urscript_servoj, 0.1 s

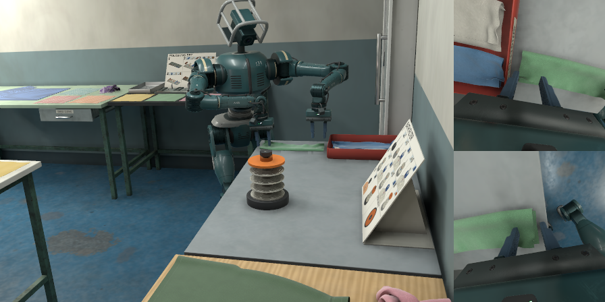R joints 78 21 -94 109 75 -82 119, 370 -11 21, 3 6 -100, -50 -86 -7, 43. L joints 88 42 -95 91 89 -83 18, 504 210 67, 0 -1 -100, -51 -86 1, 42. Torso joints 323. Base. Camera 2468 -714 712, -92 23 -31, 26 96 -6
servoj([1.3657, 0.3691, -1.6469, 1.9093, 1.3102, -1.4341, 2.0855]) # right
rq_move(155) # right
servoj([1.5365, 0.7403, -1.6578, 1.5896, 1.5460, -1.4519, 0.3177]) # left
rq_move(157) # left
set_torso([0.323])
set_base([0.000, 0.000, 0.0000])

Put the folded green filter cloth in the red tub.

servoj([1.3529, 0.3681, -1.6562, 1.9035, 1.2933, -1.4239, 2.0846]) # right
